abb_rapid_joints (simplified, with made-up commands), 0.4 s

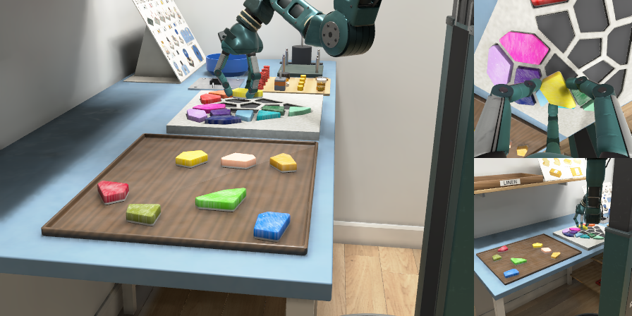R joints 52 10 102 34 -90 127, 366 -266 77, 0 1 -100, -99 -13 0, 46, tips 0 -30 153, 28 16 152, -27 16 152. Torso joints 716. Base. Camera 262 1184 395, 8 -94 -32, -100 -8 0
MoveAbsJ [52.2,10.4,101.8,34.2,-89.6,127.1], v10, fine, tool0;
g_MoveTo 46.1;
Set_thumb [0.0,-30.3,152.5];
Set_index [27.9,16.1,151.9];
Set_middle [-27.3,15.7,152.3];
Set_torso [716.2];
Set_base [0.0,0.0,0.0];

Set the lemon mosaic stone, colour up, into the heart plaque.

MoveAbsJ [65.3,20.2,86.0,34.0,-84.3,123.5], v400, fine, tool0;
g_MoveTo 31.4;
Set_thumb [0.0,-24.6,150.9];
Set_index [21.3,14.1,150.2];
Set_middle [-20.3,14.7,150.3];
